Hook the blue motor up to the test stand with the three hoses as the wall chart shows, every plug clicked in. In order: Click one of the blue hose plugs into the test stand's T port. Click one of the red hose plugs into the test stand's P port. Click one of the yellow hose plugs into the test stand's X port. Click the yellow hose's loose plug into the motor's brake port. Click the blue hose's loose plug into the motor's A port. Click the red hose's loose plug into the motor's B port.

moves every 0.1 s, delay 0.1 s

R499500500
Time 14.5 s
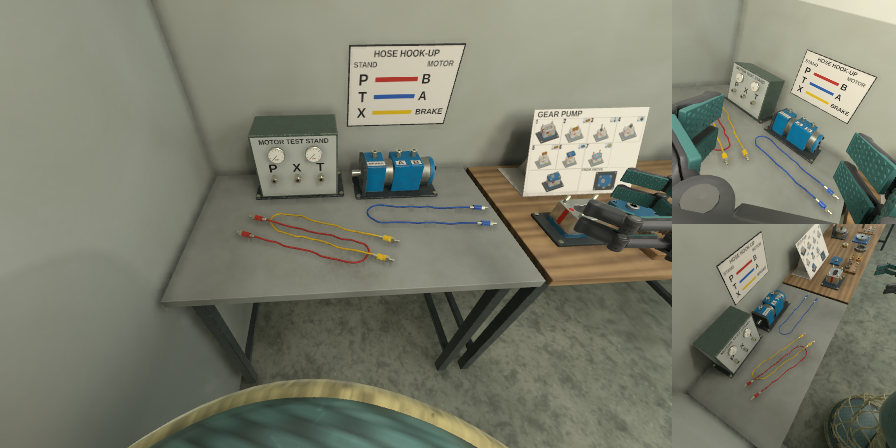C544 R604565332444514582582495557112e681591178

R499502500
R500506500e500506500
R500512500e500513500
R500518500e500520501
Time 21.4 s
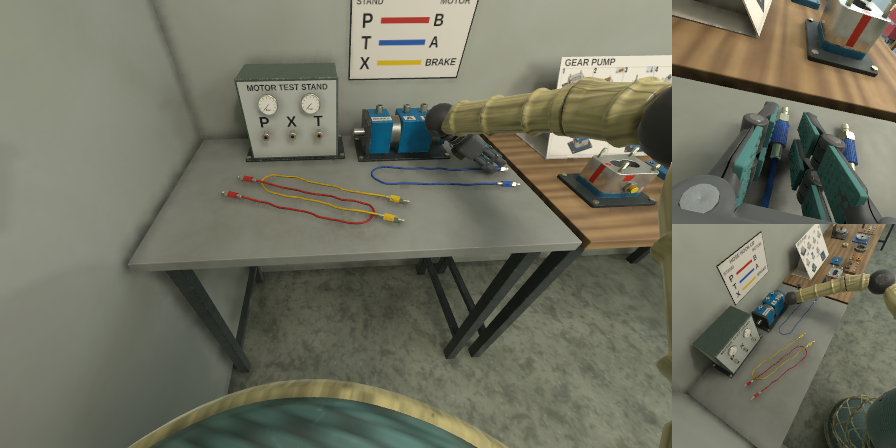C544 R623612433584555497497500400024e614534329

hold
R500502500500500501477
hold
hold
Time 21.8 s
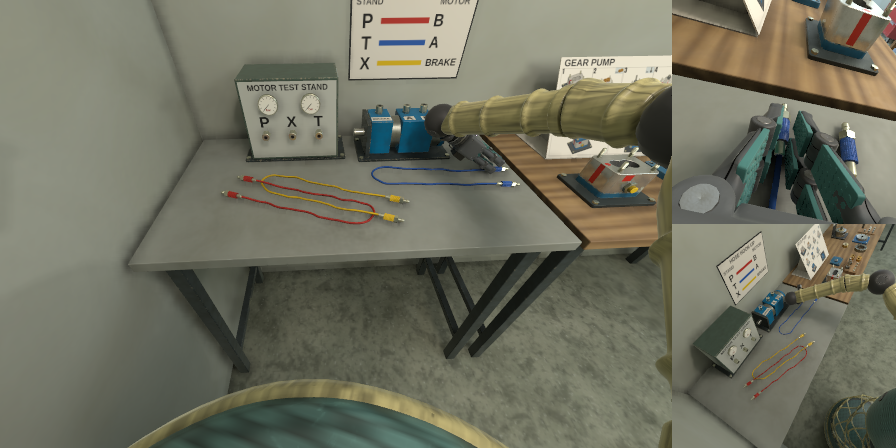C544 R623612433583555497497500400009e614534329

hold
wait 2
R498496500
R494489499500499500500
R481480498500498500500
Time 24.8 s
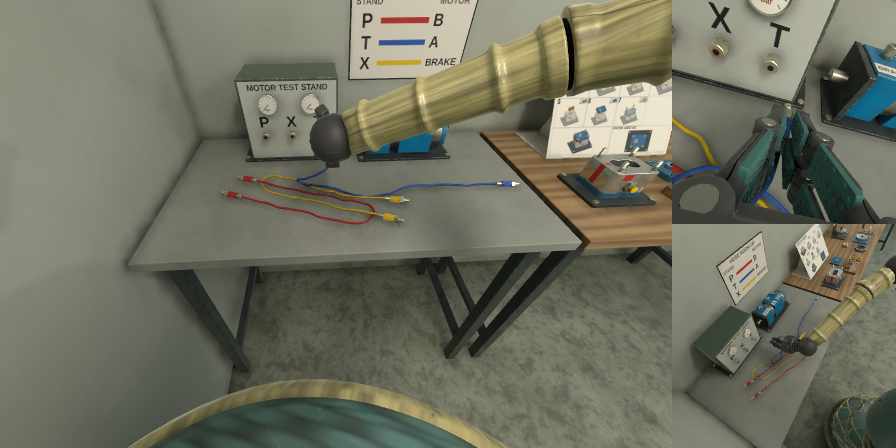C544 R497591414495555583600500506009e600506320

R486499512
R496499508
hold
R500500500500499500500
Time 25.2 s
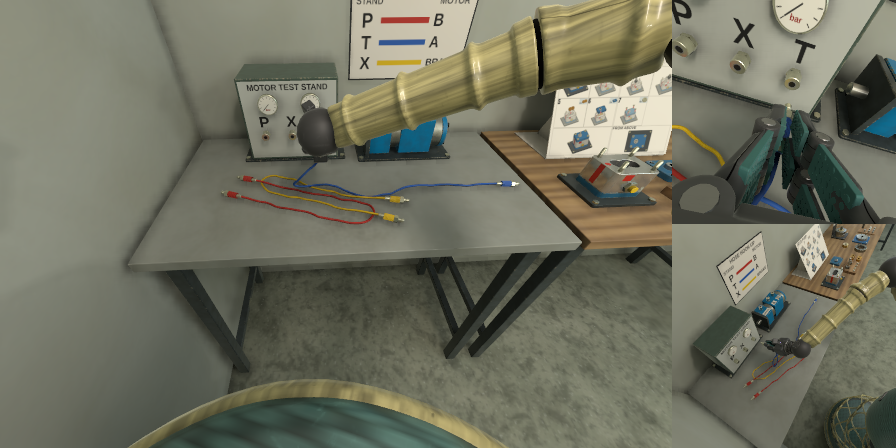C544 R491591418493555583600500508009e594507323

R500500500
hold
hold
R500499503
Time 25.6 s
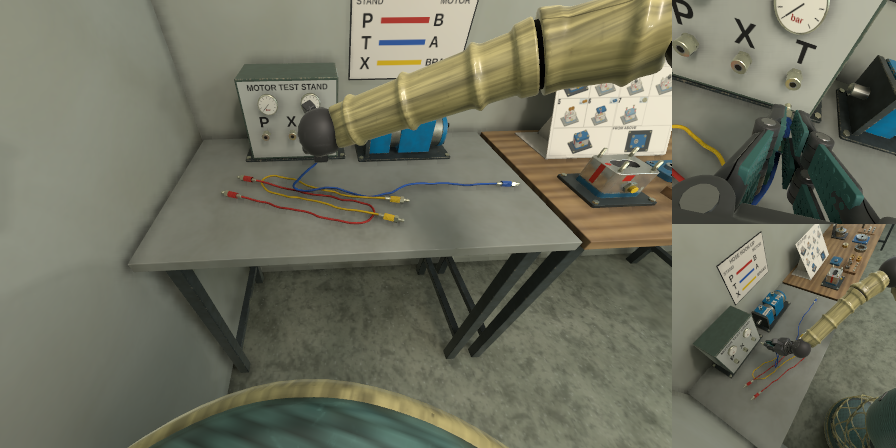C544 R491591418492555583600500509009e595507323

R499499507
R499499512
R499499516
R498499517
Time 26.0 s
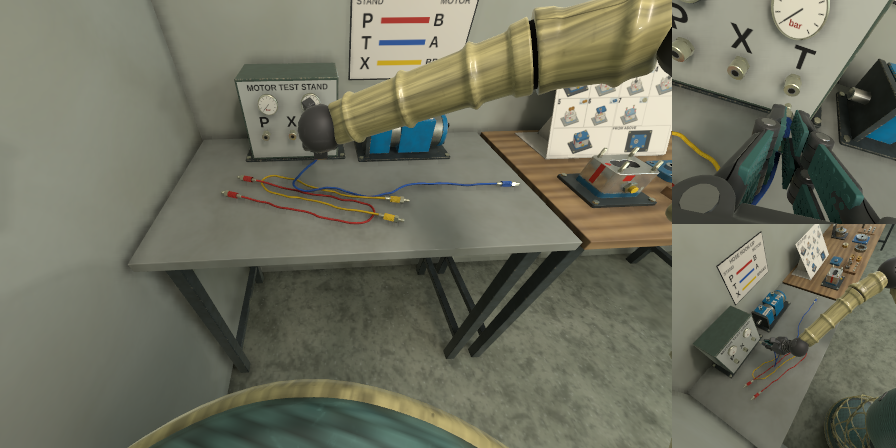C544 R491590422493555583600500509009e594508324

R498499516500500500500
R498500514
R499500513
R499501513
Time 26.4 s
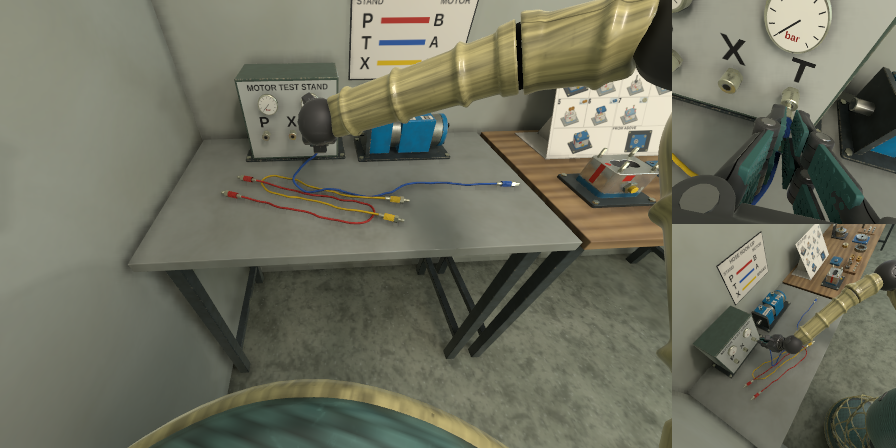C544 R490590429493556583600500509009e591510326

R499500515
R499501518
R499502521
R499503523
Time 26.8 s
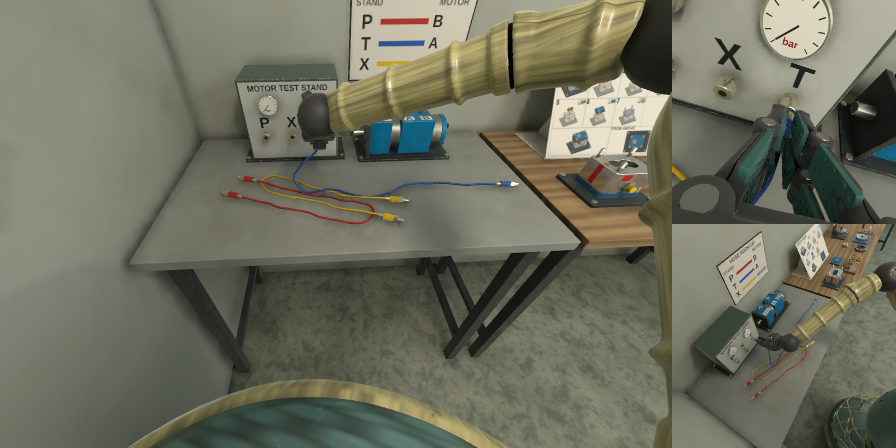C544 R490590433493558581600500509009e590511328

R499503522
hold
R499502521
R499501516
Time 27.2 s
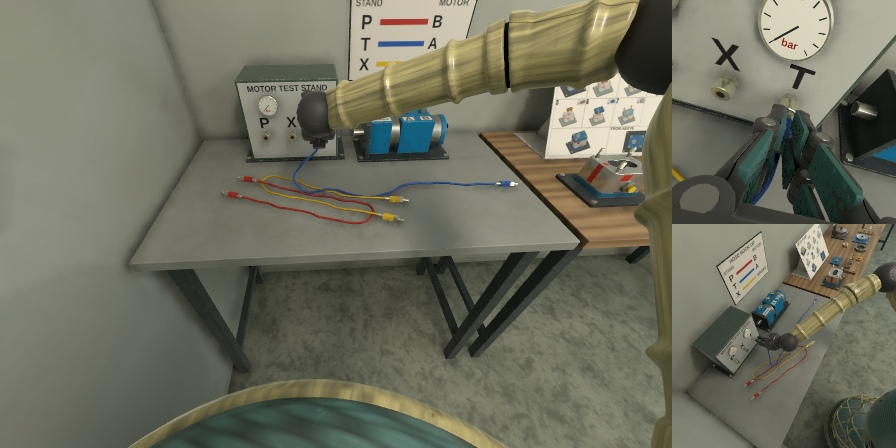C544 R490590434493559580600500508009e588511329

R500500509
R500499500
R500499493
R500500492
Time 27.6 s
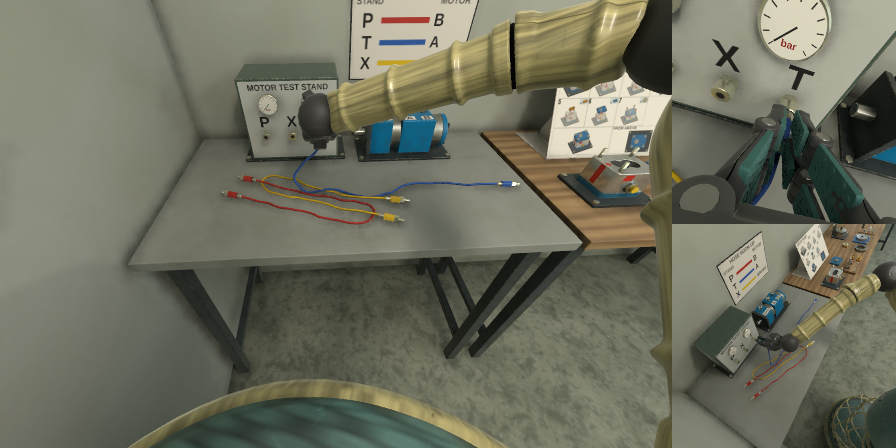C544 R490590432493556583600500508009e590511327

hold
R499499493498500500500
hold
R500499499500500500500
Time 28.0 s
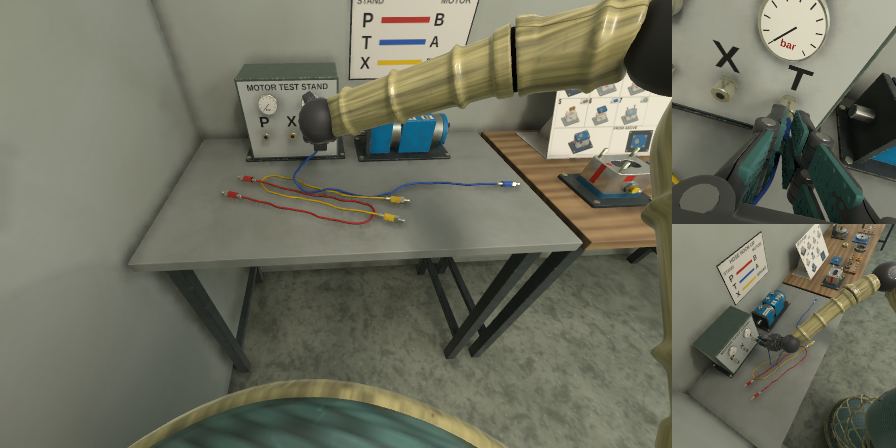C544 R491590431493554584600500508009e591511327

hold
hold
hold
R500499499
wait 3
R500499499500500500517
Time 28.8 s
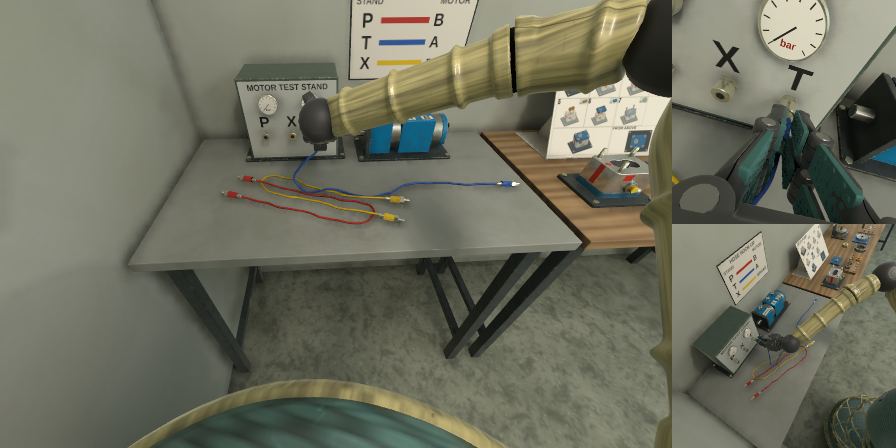C544 R490590432493554584600500509009e591512327

hold
R500500500
hold
hold
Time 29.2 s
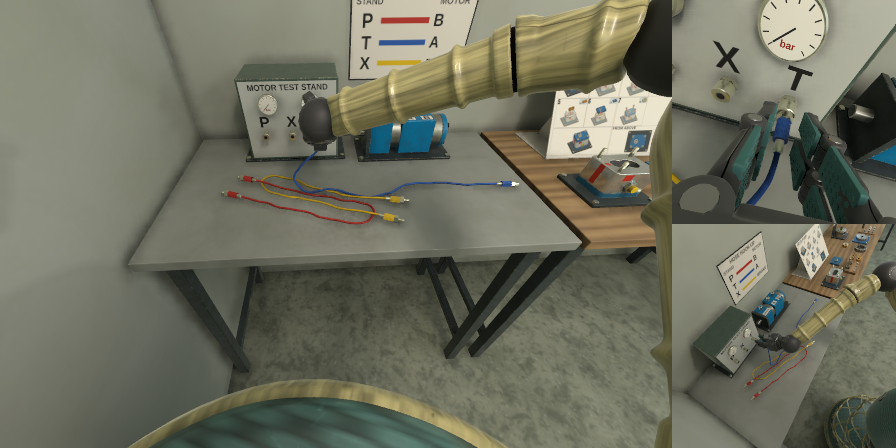C544 R490590432493554584600500509026e591512327

R500497496
R499493491498500500500
R498487488498499500500
R495481487499497500504
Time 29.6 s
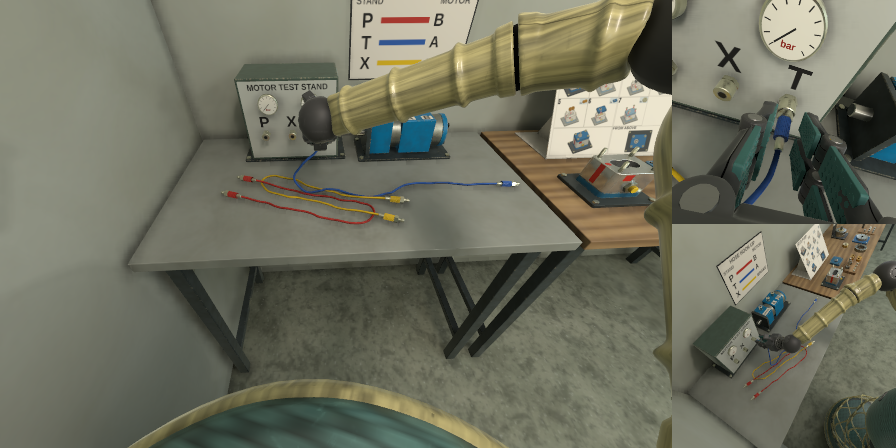C544 R490589430493555583600500509026e591510326

R490481486500493500500
R484484485500487500508
R478493485500482500500
R476501488500479500507
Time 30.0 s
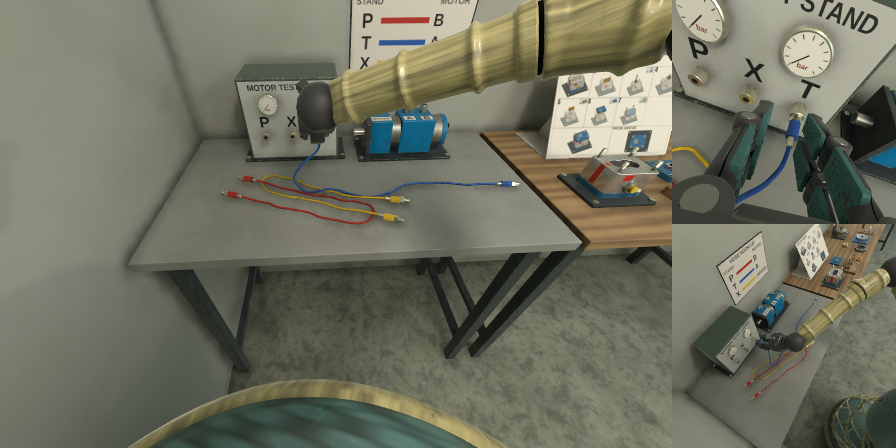C544 R486582424484556582598500520039e594506323

R474508490500477500500
R474510491500477500504
R474510492500477500500
R473510493500477501500
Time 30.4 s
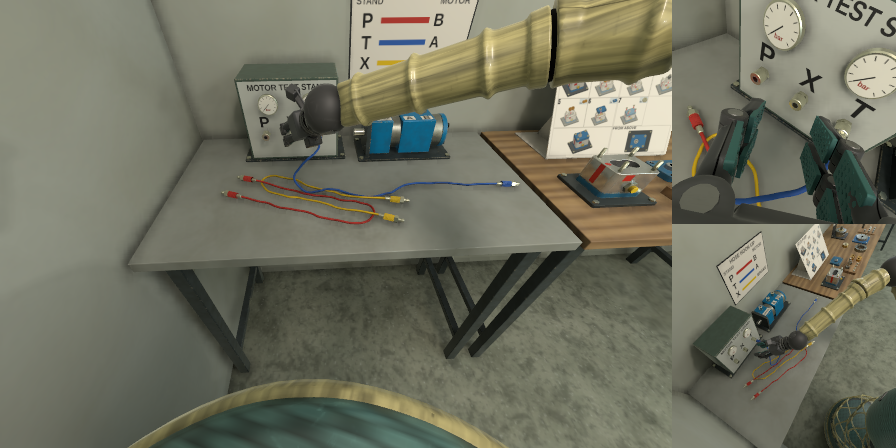C544 R475583419459556572587500549050e598509323

R474510493500478501500e484491500
R477510494500480500500e471477495
R478508494501482500500e449460486
R479507495501484501500e426450478
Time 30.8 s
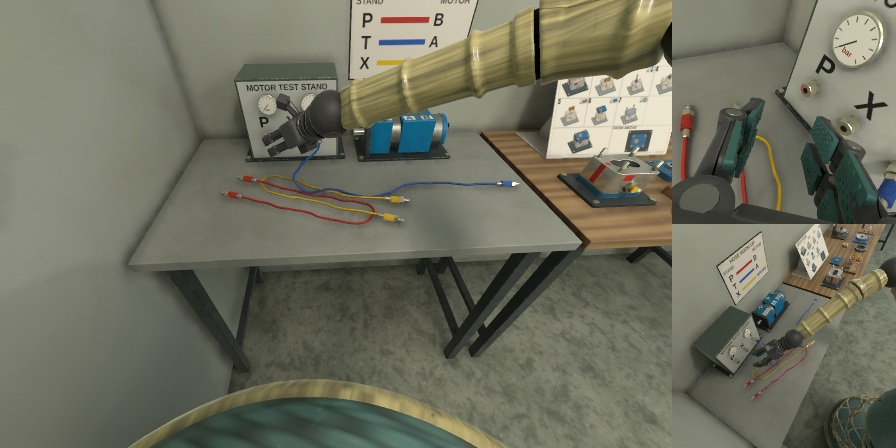C544 R464588416438555556567500574050e591505323

R481505496500485500500e427460481
R482506496500485500500e444480491
R480511496500484500500e458499502
R477516497500482500500e466511510
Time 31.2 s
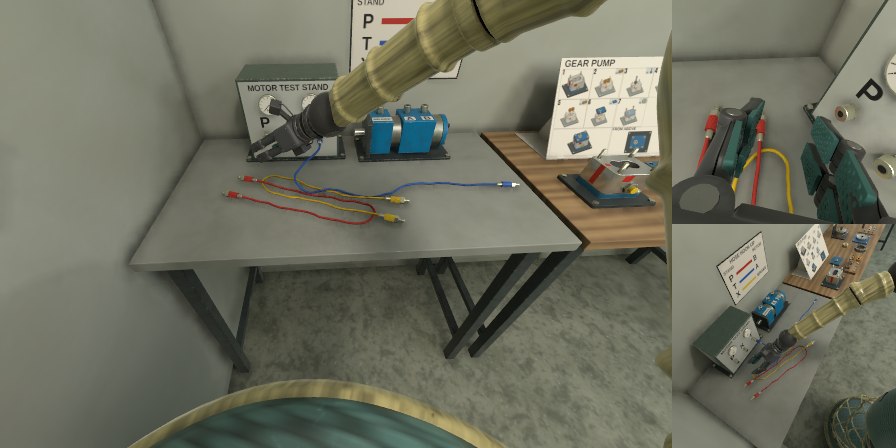C544 R456591414426555540548500588050e565490317

R476519496500484499500
R480520497500490500500
R488516499500496500500
R494511500
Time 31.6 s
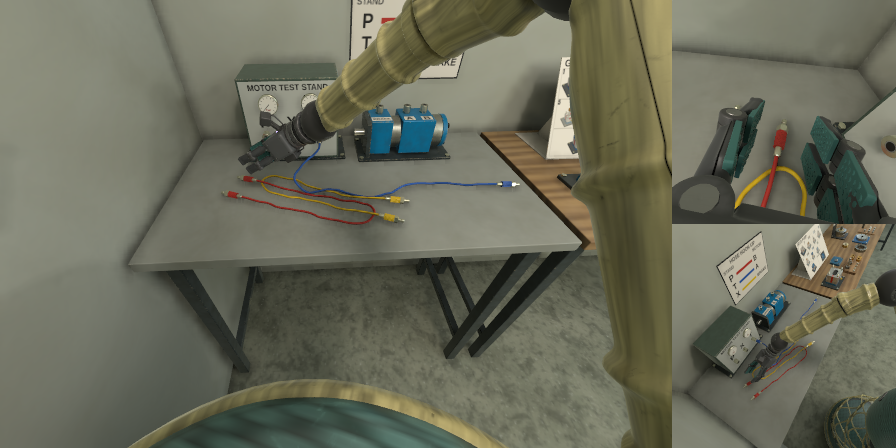C544 R447598413420555523527500596050e553496321

R497505500
hold
hold
hold
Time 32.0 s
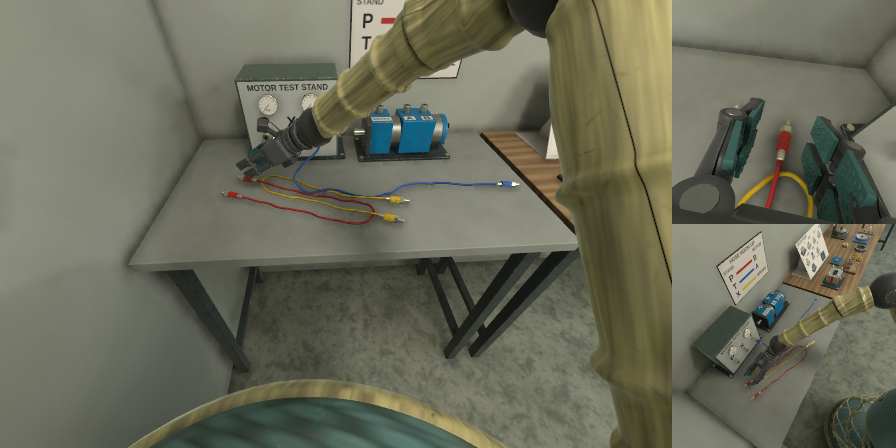C544 R445601413419555522526500596050e552498323

R498504502500500500494
R497509505500501501483
R495515507500502501500
R495518508500503500494
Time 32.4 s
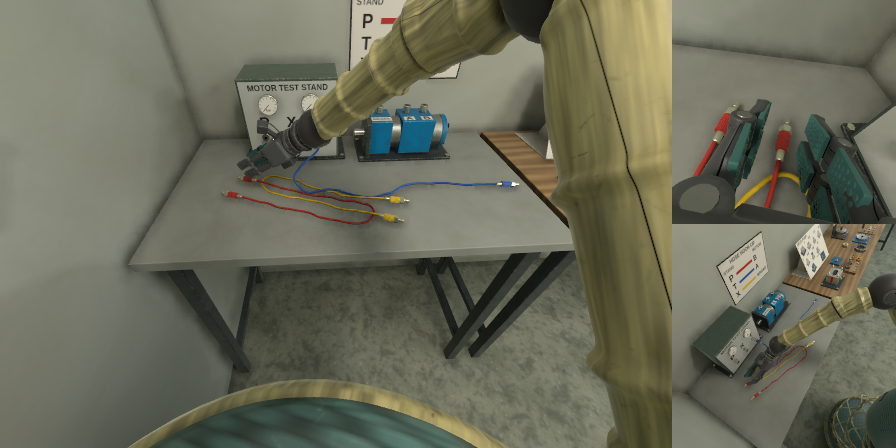C544 R444603414419555522527500596033e552500325

R496517505
R498515503
R500510502
R500506500
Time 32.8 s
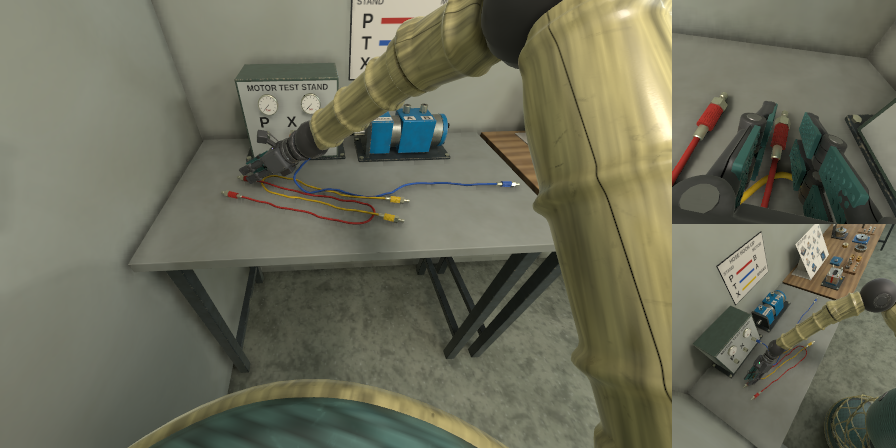C544 R443610416420555524529500596026e552506329

hold
R500500499500500500497
R500500500
R500500500500500500474
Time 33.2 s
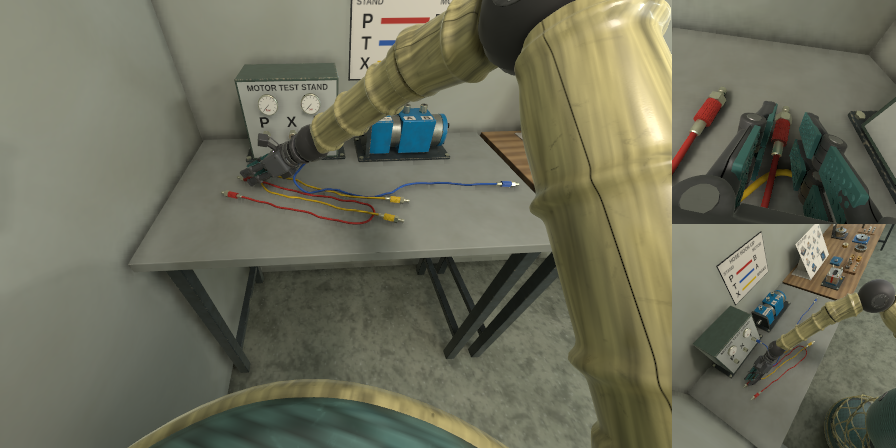C544 R443612416420555524529500596026e552507329

hold
hold
hold
hold
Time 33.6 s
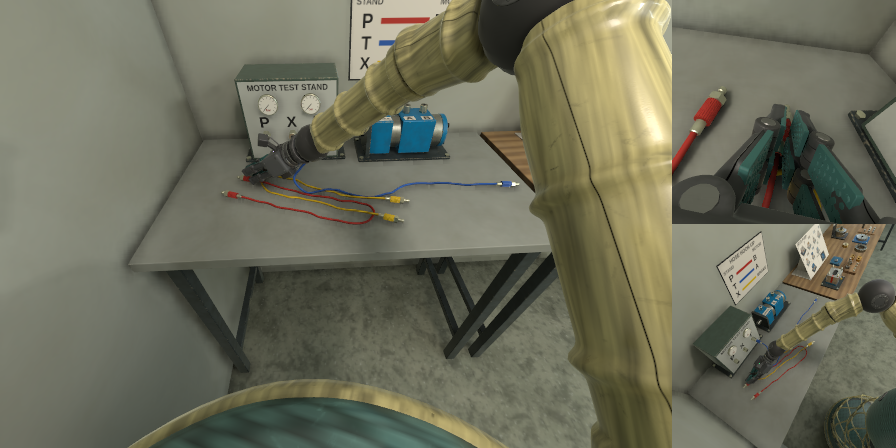C544 R443612416420555524529500596009e552507329

R500498500
R500495500
R500491499501502500500
R500487499501505500500
R501485498500510501500
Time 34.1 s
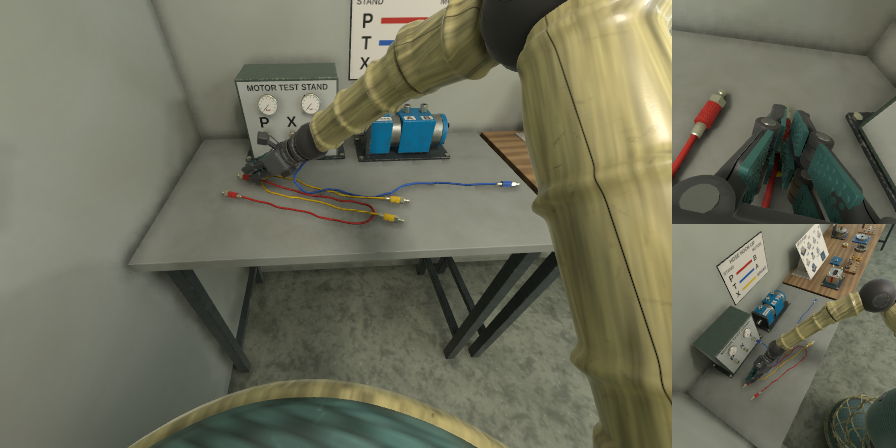C544 R443610416420555526530500595009e552506328

R501485497500514501500
R501488497500513501500e533507504
R501493497500509500500e532515508
R498497496499506500500e544536517
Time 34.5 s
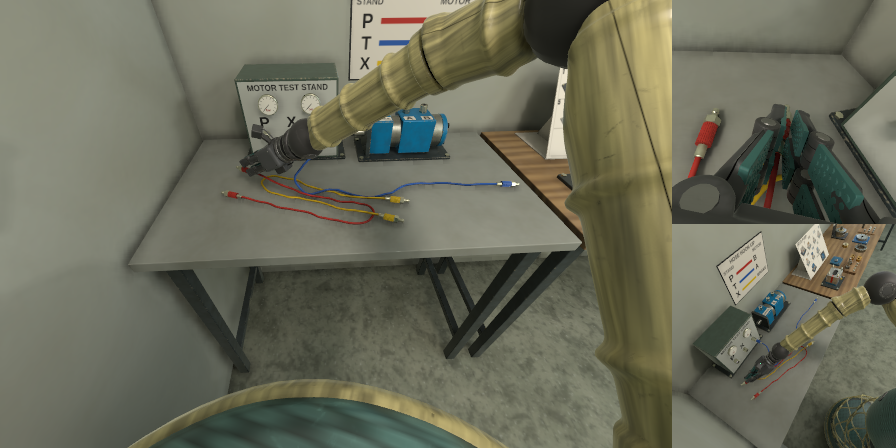C544 R443604415426554540547500588009e563506328

R501496498499506500500e556555523
R505494501500507501500e546551518
R504493500501508501500e530539512
R502491497501513500500e522536510
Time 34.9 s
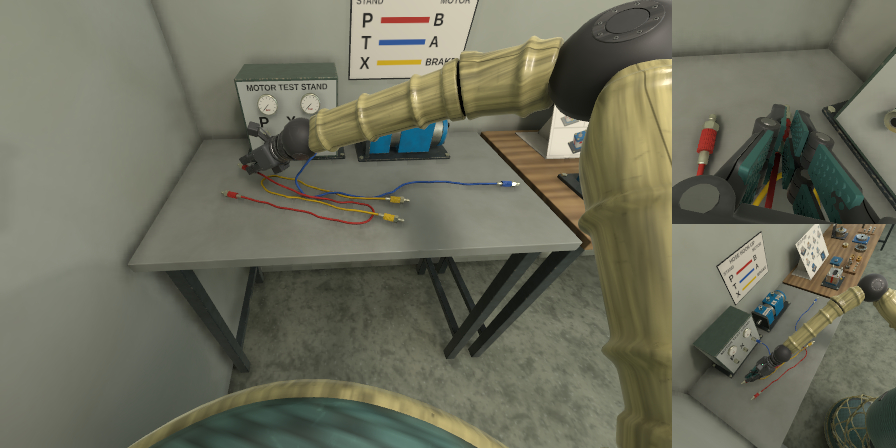C544 R443602414430555546556501583009e581523335

R507490497500519500500
R510489497500522501500
R508488497501522501500
R507490497500522500500
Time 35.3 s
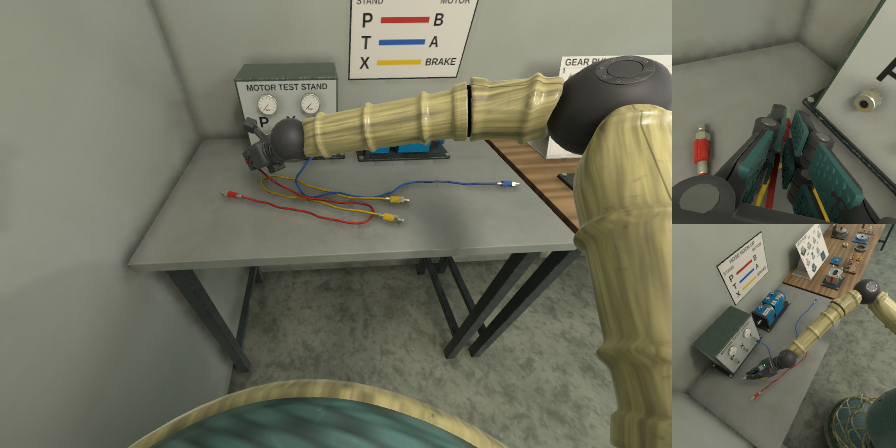C544 R446598413444554562575501567009e589535339

R508491497500522500500
R508491498500522499500
R506491500500522499500
R503493505500521500500
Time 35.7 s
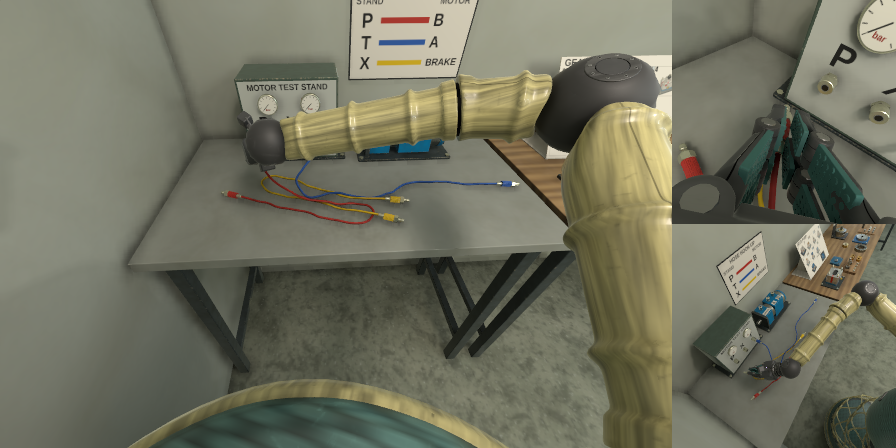C544 R450593413467554578592501539009e583533339

R502494510500520500500
R500497512500515499500
R498499512500510499500
R499500510
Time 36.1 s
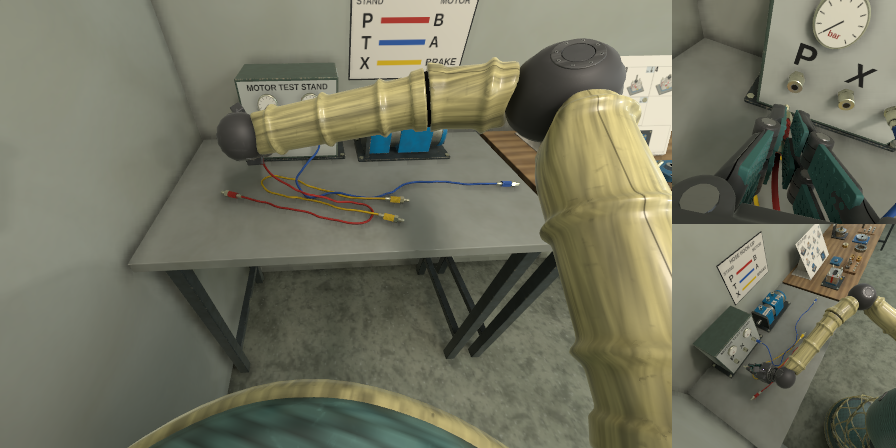C544 R452591416489554584599500513009e572530340

R499500506
hold
hold
R500500500
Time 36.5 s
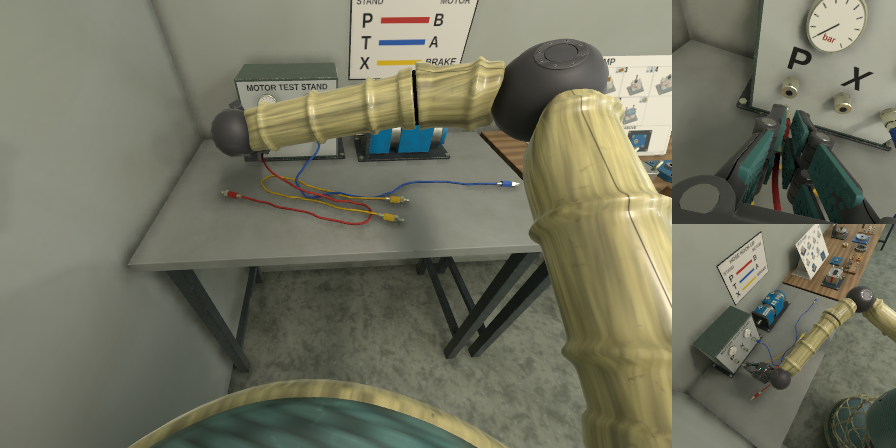C544 R451591419493554584600500508009e569530341

hold
hold
R500500501503500500500
R500500502507498500500
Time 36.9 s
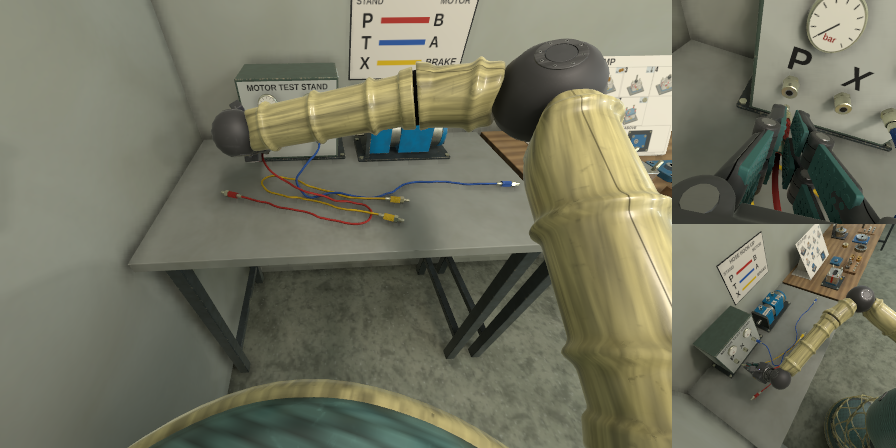C544 R451591420493554584600500509009e569530341

R500500504512497501500
R500500507514496501500
R499501508512496501500
R500501510508498501500
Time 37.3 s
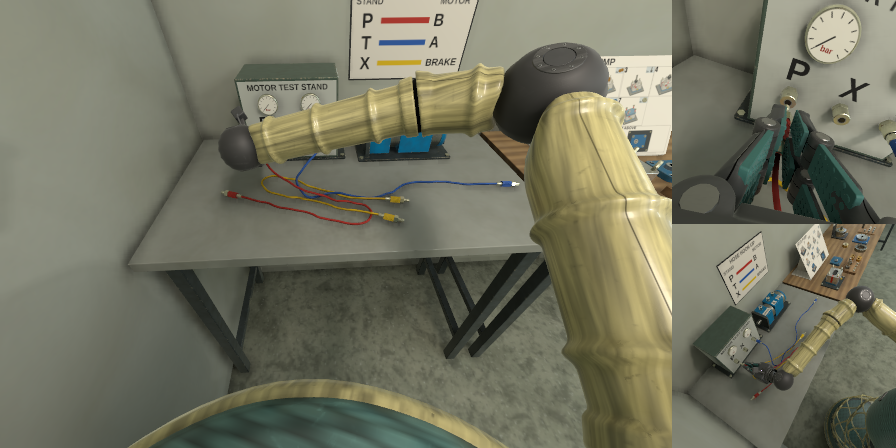C544 R451591421489540591599499513009e570532341

R500500512504499501500
R499499512
R499498511
R499499513502500500500
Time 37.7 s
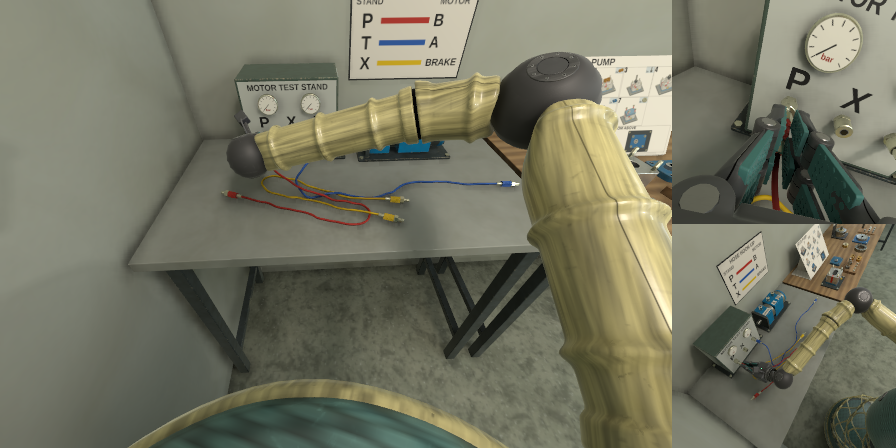C544 R451591425486535593599500515009e570534342

R500499510
R501499507503500500517
R501499506
hold
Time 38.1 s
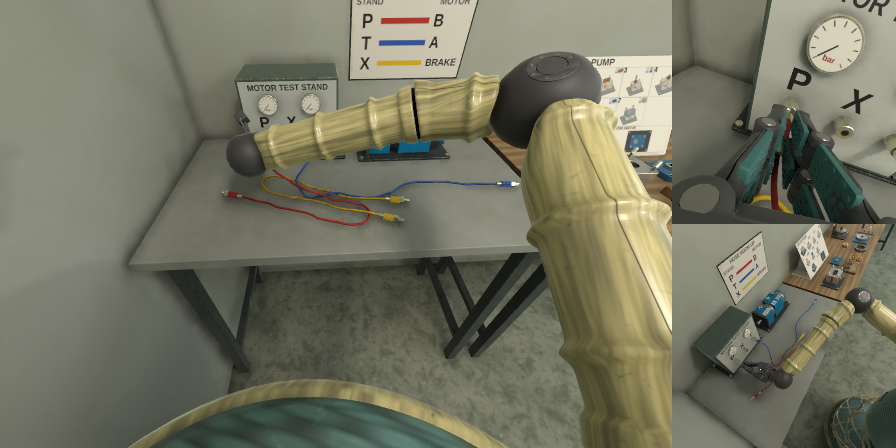C544 R451591425486534593599499515012e570534342

hold
R500499499500500500500
R500500501497501500500
R500499502494502500500
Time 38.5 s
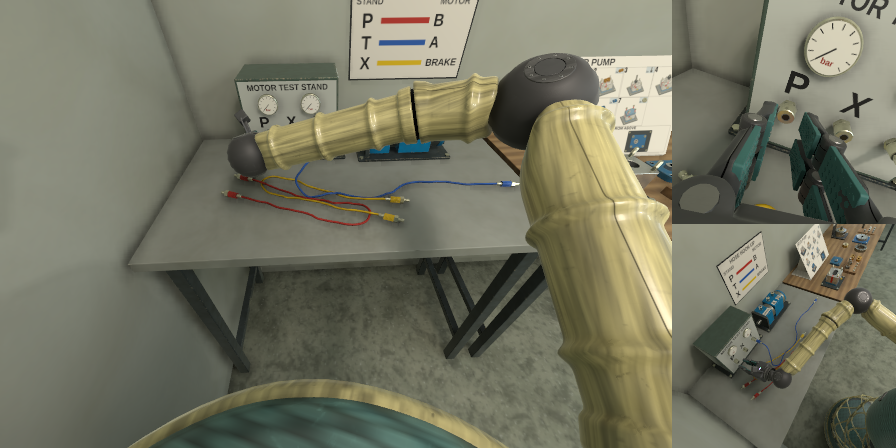C544 R451591426486533593599499515026e570534342

R499498503489504499500
R498498504485504499500
R498498504487503499500
R499499502491502499500
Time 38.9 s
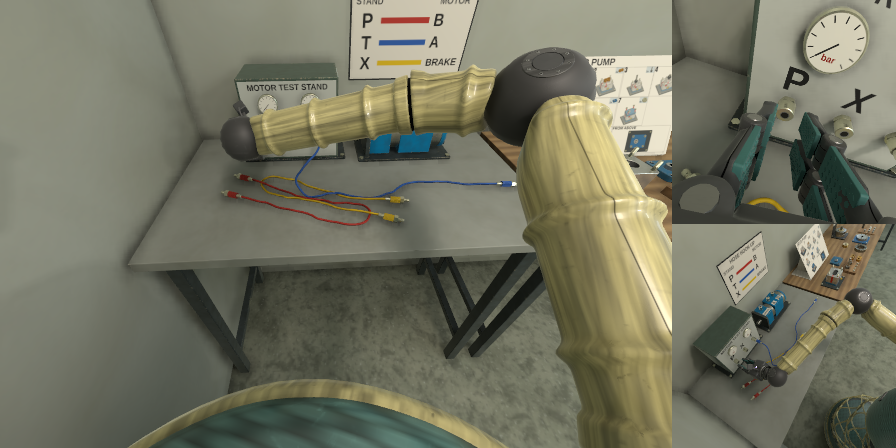C544 R451591428491547588599500510026e567532342

hold
R500499500499501500500
hold
R500500500500500500474
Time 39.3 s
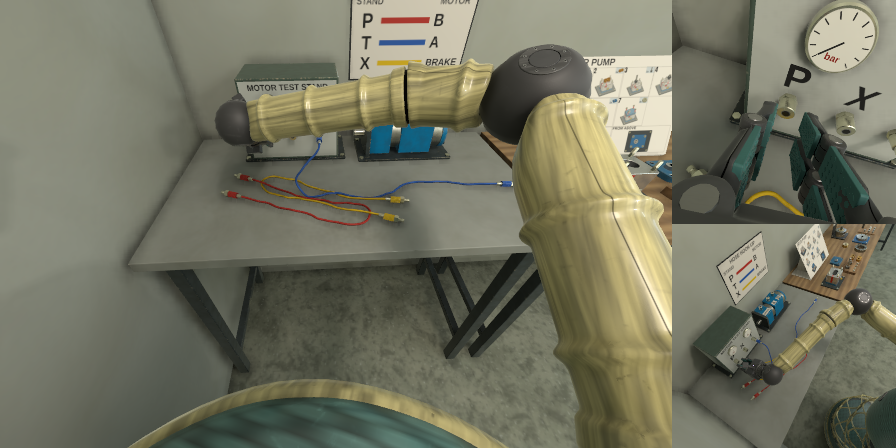C544 R451590429493554584600500508026e566532341

hold
hold
hold
hold
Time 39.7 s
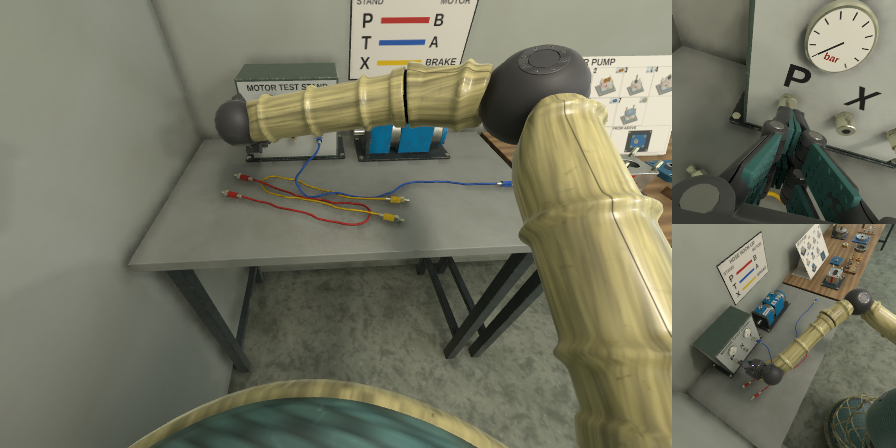C544 R451590429493554584600500508000e566532341

hold
R500499498
R501498496
R501495492500498500500
R500494489500496500510
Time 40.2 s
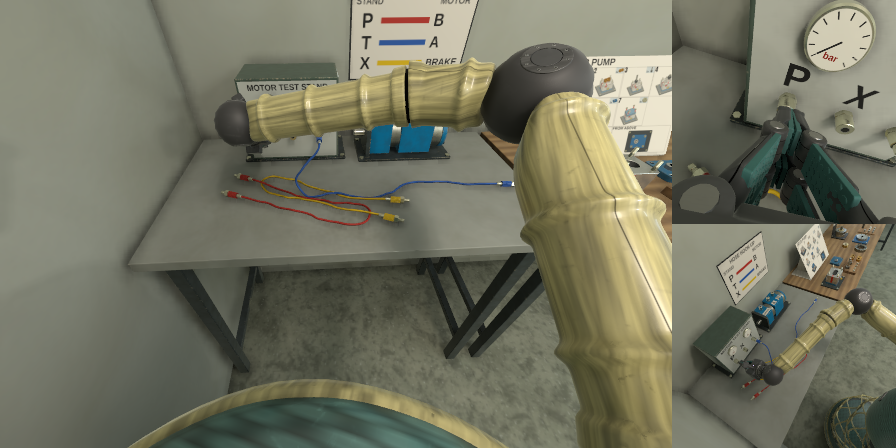C544 R451590427493554584600500508000e566532341

R500494487500491500509
R499496486500485500525
R500498487500481500500
R498501488500479500528
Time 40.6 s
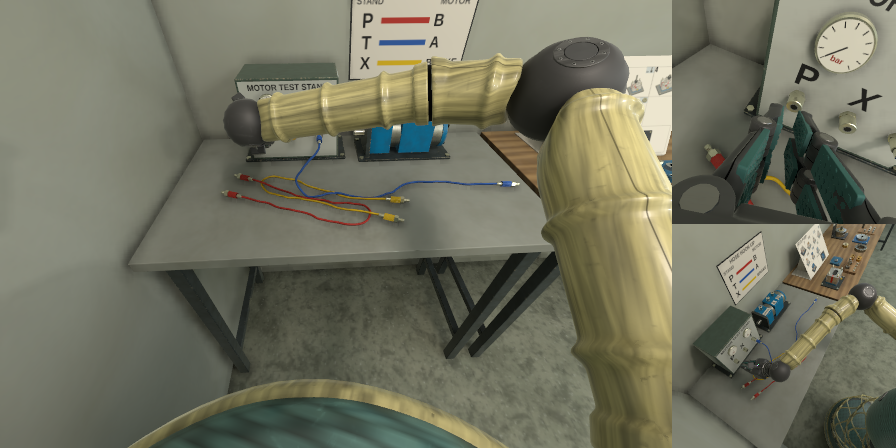C544 R451588422479554582597500525023e574530340

R495503489500478500500
R494505490499478500513
R495505492500478501500e521503496
R494506492500478501500e518499495
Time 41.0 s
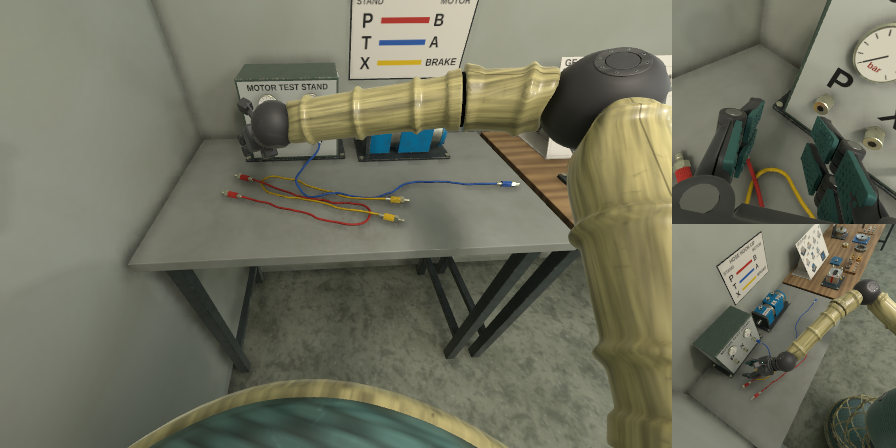C544 R449589417455555571584500554050e585532339

R493506491500478500500e513498496
R493506492500478500500e507492495
R494506494500481500500e501486494
R496505497500484500500e496487496
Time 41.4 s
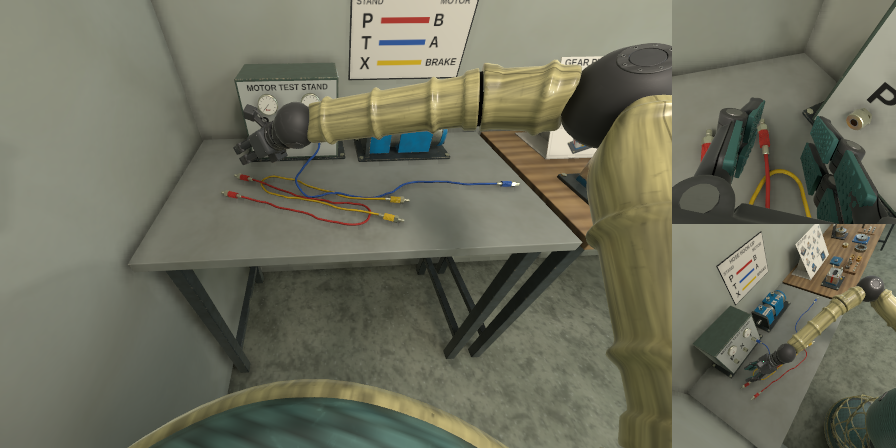C544 R446592414435554553563500577050e591531337

R495506498500486500500e498498500
R496507500500487500500e508526508
R497509501500487500500
R497510501500487500500
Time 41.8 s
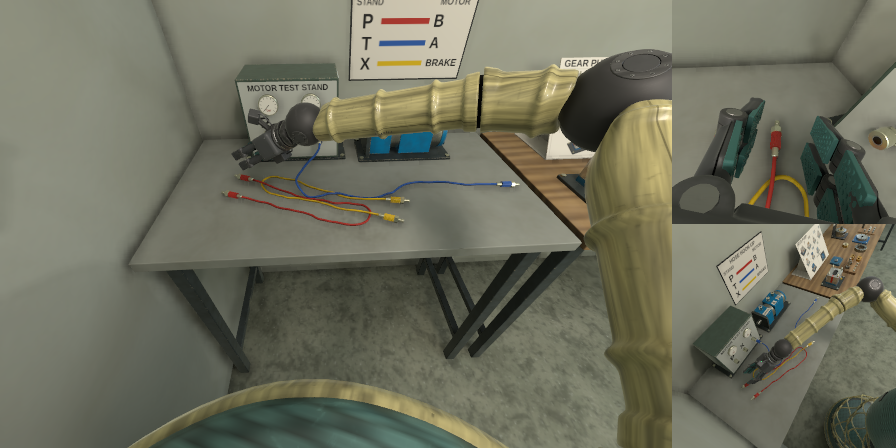C544 R444595413426555539546500589050e592532337

R496512501500488500500
R496512501500491500500
R497509501
R498505501
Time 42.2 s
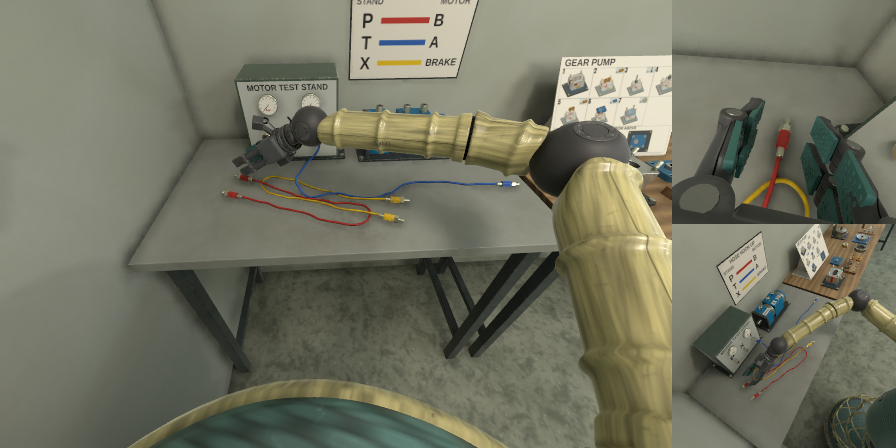C544 R443600413421555527532500595050e595555342

hold
hold
hold
R500500499
hold
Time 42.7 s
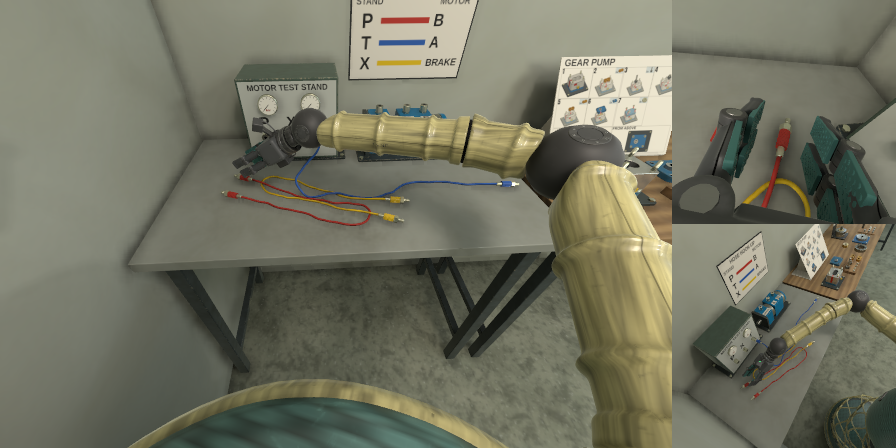C544 R442601413421555527532500595050e595557343

hold
R498504502500500500494
R495509505500501500483
R493515507500503500500
